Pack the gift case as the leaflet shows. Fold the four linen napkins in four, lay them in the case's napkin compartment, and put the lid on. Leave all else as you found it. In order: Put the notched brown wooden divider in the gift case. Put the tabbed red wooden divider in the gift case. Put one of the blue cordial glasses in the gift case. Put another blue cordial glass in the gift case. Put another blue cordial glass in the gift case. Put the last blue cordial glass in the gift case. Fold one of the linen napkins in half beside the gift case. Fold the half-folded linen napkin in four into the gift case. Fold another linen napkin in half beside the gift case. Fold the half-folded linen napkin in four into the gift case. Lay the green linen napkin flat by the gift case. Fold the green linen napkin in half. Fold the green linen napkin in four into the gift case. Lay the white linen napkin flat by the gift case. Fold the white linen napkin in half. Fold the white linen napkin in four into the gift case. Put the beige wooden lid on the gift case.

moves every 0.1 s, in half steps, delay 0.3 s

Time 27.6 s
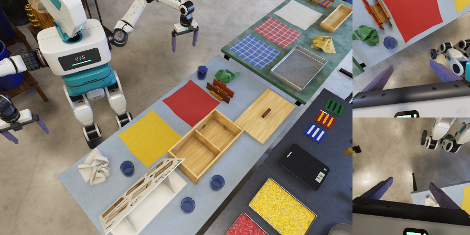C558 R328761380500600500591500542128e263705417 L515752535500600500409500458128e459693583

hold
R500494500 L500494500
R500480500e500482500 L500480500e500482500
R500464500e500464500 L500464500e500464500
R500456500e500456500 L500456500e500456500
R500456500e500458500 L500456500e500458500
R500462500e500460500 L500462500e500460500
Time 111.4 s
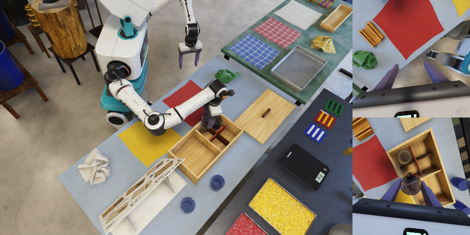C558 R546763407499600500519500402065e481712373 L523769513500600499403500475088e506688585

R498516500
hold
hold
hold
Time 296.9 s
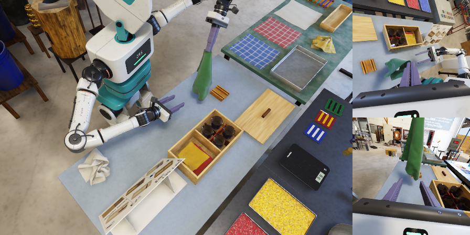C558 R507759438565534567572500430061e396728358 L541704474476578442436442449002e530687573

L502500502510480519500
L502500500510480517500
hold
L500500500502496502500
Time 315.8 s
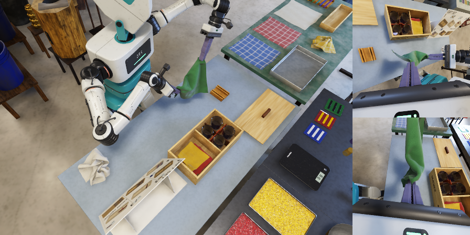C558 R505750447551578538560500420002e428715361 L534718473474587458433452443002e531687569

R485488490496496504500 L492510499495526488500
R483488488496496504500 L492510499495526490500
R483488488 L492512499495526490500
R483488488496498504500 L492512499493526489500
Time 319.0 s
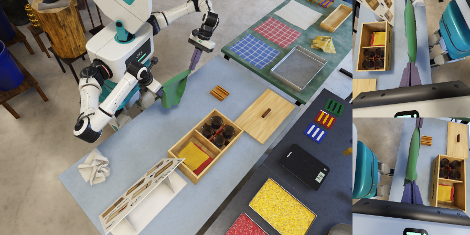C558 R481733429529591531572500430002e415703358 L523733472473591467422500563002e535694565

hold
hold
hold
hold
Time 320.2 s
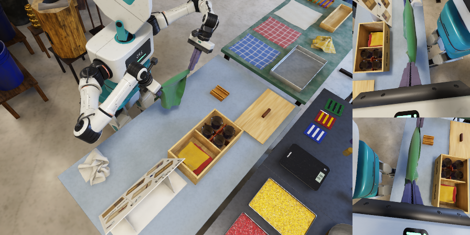C558 R479735431527591533573503432002e415704358 L521735473470591470424497565002e535695566

R472528525509494509500 L475528527507510509500
R472528525509494509500 L475528527507510509500
R472528525507494509500 L475528527509510507500
R474528523509494509500 L475528527509510509500e500506500
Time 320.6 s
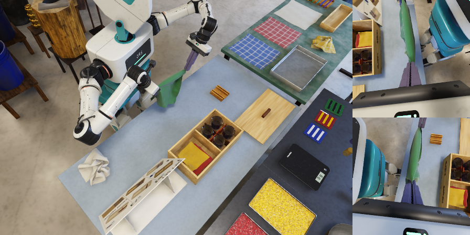C558 R474741436520590539575512435002e414708358 L515741479463590477429488570002e536698567

R478528520509494509500 L478528522509510509500e502506498
R483528514507494507500 L486528516507510507500e504508496
R492530505504496504500 L497532506504508504500
R504532496 L506534495
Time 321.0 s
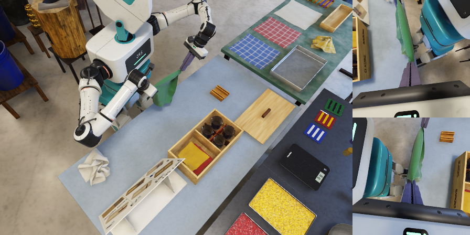C558 R468747441512588545577521439002e413712357 L510747484455588486436480574002e536700568

R513534487 L513534487
R518534482e488510497 L518534482
R520532480498502500500 L522532480502498498500
R522532478494502501500 L522532480501498494500
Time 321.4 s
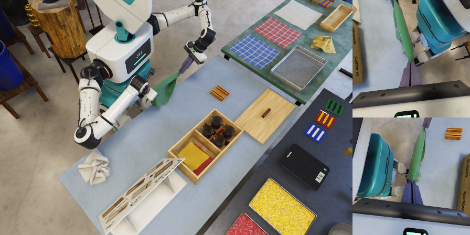C558 R469754441510588547577523441002e412716357 L510754484453588489439477576002e537703566

R522532478494502501500 L522532480
R522532478494502501500 L524532479501498494500
R522532478494502501500 L524532477501498494500
R522530478494502501500 L522532478501498494500
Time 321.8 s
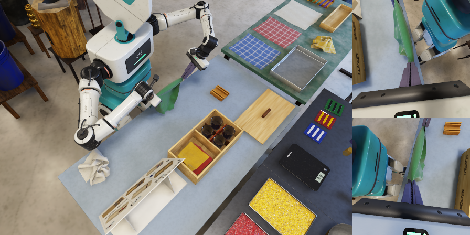C558 R473762436510589545576522440002e412718357 L515761479455589489438478575002e539705561

R522530478494500501500 L522532478499500494500
R522532478494500501500 L524530477499500492500e506502477
R522532478494502501500 L524532479501498492500e505500475
R524530477494502501500 L522530480501498494500e505504475
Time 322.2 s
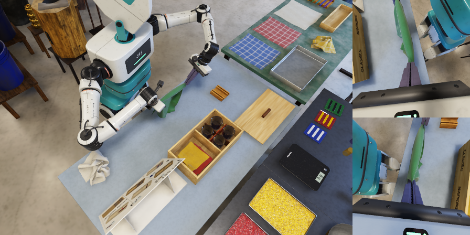C558 R478768431509591541576520438002e414720358 L520768474459591490436480574002e541707556

R524530477494502501500 L522532480501498494500e505508475
R522532478494502501500 L524532477501498494500e505508475
R522532478494502501500 L522530478499498494500e504504477
R522532478494502501500 L522532478499500494500e504510477
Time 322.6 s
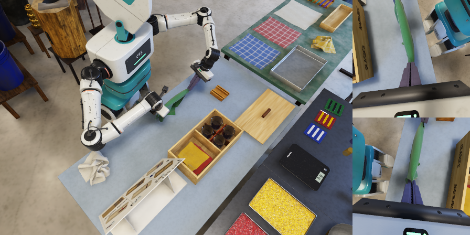C558 R483775427509593537575518436002e417723358 L525775470463593490434482573002e542708551

R522530478494502499500 L524532479501500494500e503510476
R524528477494500499500 L522530478501498492500
R522532478494500501500 L522530478499498492500
R522532478492502499500 L524532477499498492500
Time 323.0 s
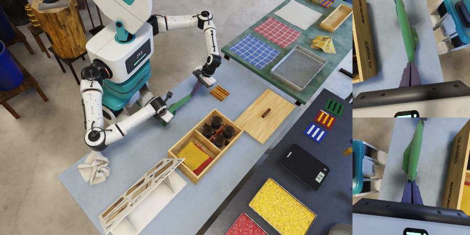C558 R488782422509594533574515435002e419725359 L530782465467594491433484573002e543710545

R524530477492502499500 L524532477499498492500
R524530477492502499500 L522532478499500492500
R522532478494502499500 L524532477499500492500
R522532478494502499500 L524532477499498492500
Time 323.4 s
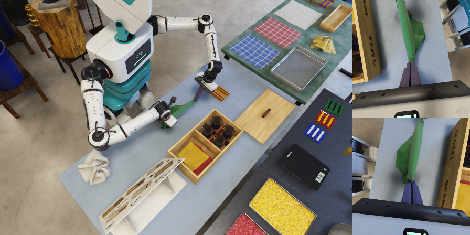C558 R493789417509596528574512434002e422727360 L535789460473596490431488572002e543712540

R524530475492502499500 L524528477499498492500
R524528475492502499500 L524528477499498492500
R526526475494500501500 L524526475501500494500
R526522475494500503500 L526524475504500496500
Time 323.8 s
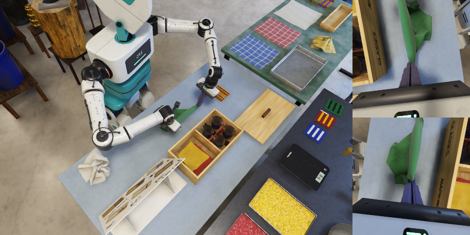C558 R498796412510597523573508432002e425729362 L540796455478597490430492571002e543715534

R524518477 L524520477504500496500e496500462
R520516480496500502500 L522514480502500496500e496502466
R514512484496500502500 L518508482502500496500e496504476
R511506489 L511508489
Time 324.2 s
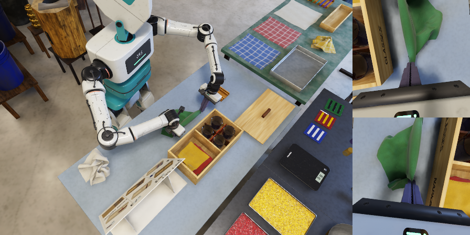C558 R504801407509598519573507432002e429730363 L545802450481598492430492571002e543717527

R507502493 L506504495
hold
hold
hold
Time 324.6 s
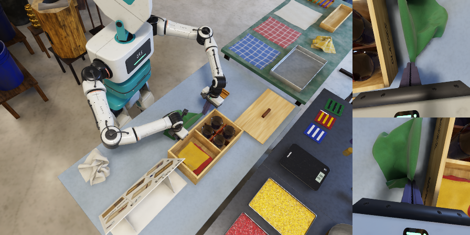C558 R506803404507598517573507432002e432731365 L548803447483598493430493571002e542718523

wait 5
R500500500500500500524 L502500500500500500524
hold
hold
hold
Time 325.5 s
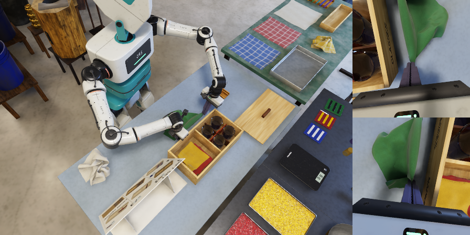C558 R506803404507598517573507432002e432731365 L548803447483598492430493571002e542718523

hold
hold
hold
hold
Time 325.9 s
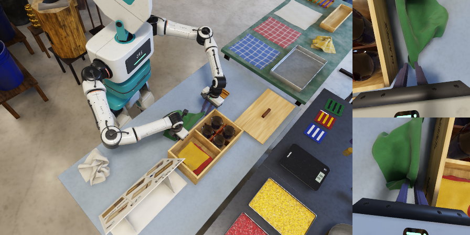C558 R506803404507598517573507432026e432731365 L548803447483598493430493571026e542718523

R500490498498500500514 L502490500500498498514
R499480494 L504480500500498496500
R499468492496502500500 L506470501499498494500
R497462492494502501500 L506464503501500494500
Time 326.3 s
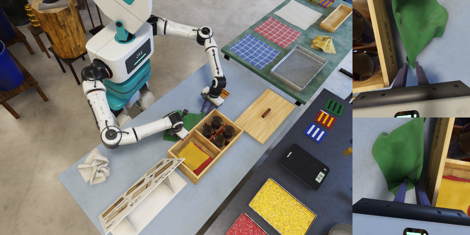C558 R506802404507598517573506431040e432730365 L548802447483598492429493571040e542717523

R494458499496500498500 L503460508501500494500
R489458507 L497458510501498494500
R482458516502500496500 L490458517503498494500
R478460522501502494500 L482460520505500493500e500464516
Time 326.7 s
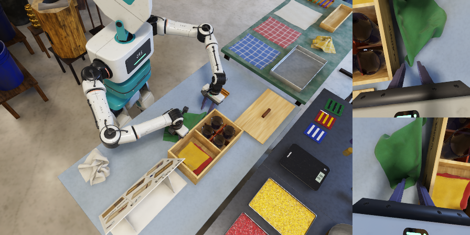C558 R506795403508599514572504431040e431726363 L549795448488599493429497570040e543713525

R477462527503500494500 L478460522505500493500
R477460527506500495500e481484492 L478460522505500493500
R479460526504500496500e483478492 L480462522505500493500
R479462526503500494500 L478462522505500493500
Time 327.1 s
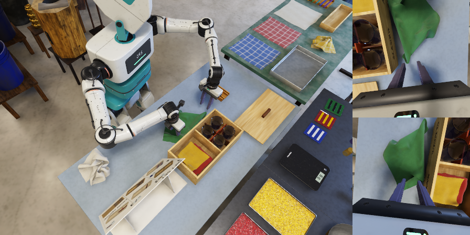C558 R501786407512598515572501431040e427723361 L546786452493600495428499569040e543706529

R478466524504500496500 L480466520504500496500
R482470520504500496500 L484470516504500496500
R488478515 L489478511
R491486511502500500500 L491484507502500498500
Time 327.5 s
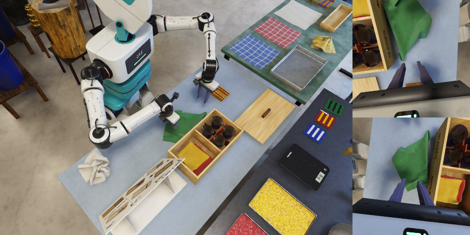C558 R496777413516597517572500430040e423720360 L541778457498600498428500569040e542700532

R497492506502500500500 L494492505
hold
hold
hold
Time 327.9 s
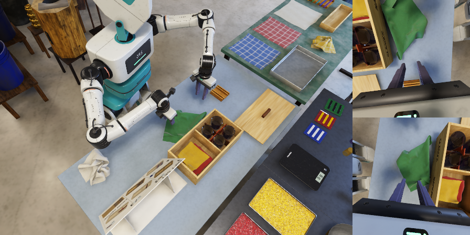C558 R494774415518597519572500430040e422719359 L539774459501600500428501569040e542698533

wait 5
R498502498500506500493 L500500502498500502510
R498504496498514502500 L501500506496500504500
R497506492498520504500 L501500508493500507500
R497506492498524504500 L501500510491500509500
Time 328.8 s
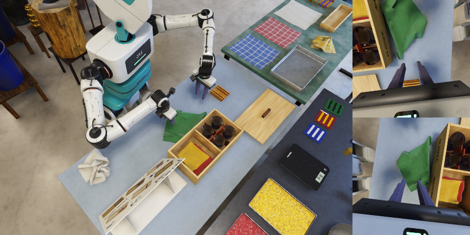C558 R494774415518597519571500429040e421719359 L539774459500600499428500569040e542698534

R495510492498528504500 L501500512489500511500
R493510491498530504500 L501500512489500511500
R493510489499532506500 L501500514489500511500
R493510489499532506500 L501500514489500511500
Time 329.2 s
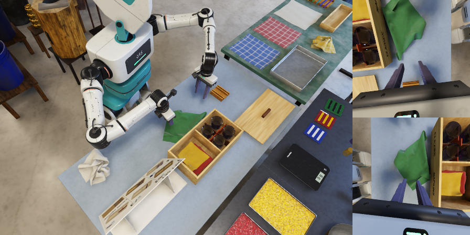C558 R493775414518597514557501418033e422719359 L540774461493600493428500569050e542701541

R495510490498532504500 L501500512487500511500
R495510490498532504500 L501500512487500511500e496508535
R493510491499532506500 L501500514489500511500
R493510491499532506500 L501500514489500511500
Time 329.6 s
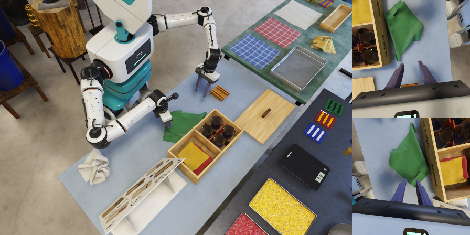C558 R492777411517598509535502406033e421719359 L540774464485598484428500569050e542704549

R493510491499532506500 L501500512489500511500
R493510491497532506500 L501500512489500513500
R493510491497532506500 L501498512487500513500
R493510491498532504500 L501498514487500511500
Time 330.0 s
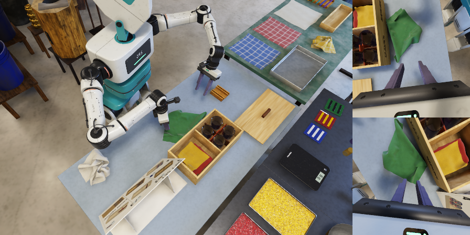C558 R491780409514599504511503401033e422719360 L540774466477594476428500569050e541706556

R493510491498532504500 L501498514489500511500
R491510491499532506500 L501500512489500511500
R493512493501532506500 L503500512489500511500
R495516492500532504500 L501498514489500511500
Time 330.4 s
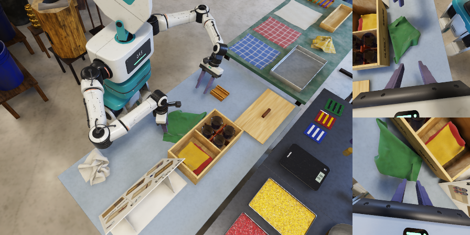C558 R489782407511599499486501401033e424720360 L540774469468589467428500569050e539710563

R497518492500532502500 L501498514489500511500
R497518492502532504500e500502500 L501498514487500511500
R495518494502532504500 L501498514487500513500
R495518494502532502500 L501498514489500513500
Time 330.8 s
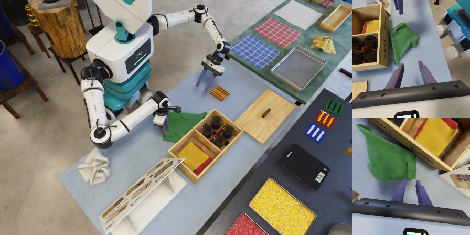C558 R488785405507600497463500407033e424722360 L541773472461583460428500569050e537713568

R495520494502532502500 L501498512489500511500
R497520492502532504500 L501498514489500511500
R497520494502532504500 L503498514489500511500
R495520494502532504500 L503498514487500511500
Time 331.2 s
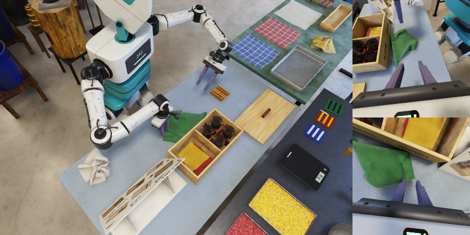C558 R487789404504600498441501419033e424723360 L541773475454575453428500569050e535716572

R495520494502532504500 L503496514487500511500
R497524494502530502500 L501496514489500511500
R498536496500520502500 L501498512491500511500
R498546498500510502500 L503498510491500509500
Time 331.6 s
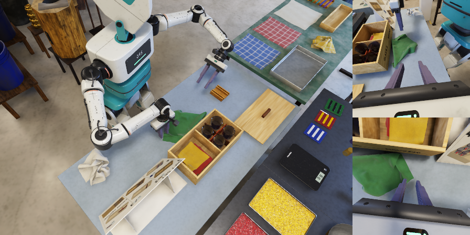C558 R486794403501600499423500436033e424726361 L542772478448566446428500569050e533718575

R502544500 L503498508493500507500
R500534500 L501498506494500505500
R500518500
hold
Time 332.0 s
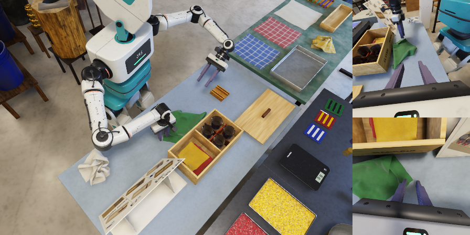C558 R486802402500600500417500444033e423730361 L542772480444559442428500569050e532720576

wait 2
R500502498
hold
R500502500
R500502500
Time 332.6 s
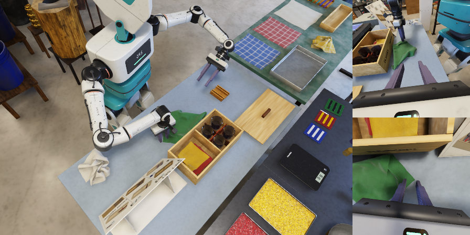C558 R486805402500600500417500444033e423731362 L542771481443557441428500569050e532720577

R500504500
R500504500
hold
R500502500
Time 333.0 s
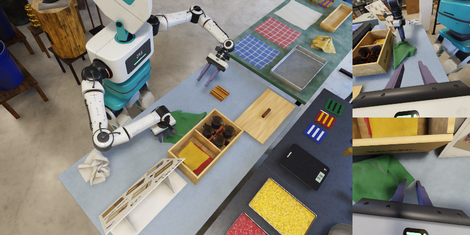C558 R486805402500600500417500444033e423731362 L542771481443557441428500569050e532720577

R500502500
R500502500
R500504500
hold
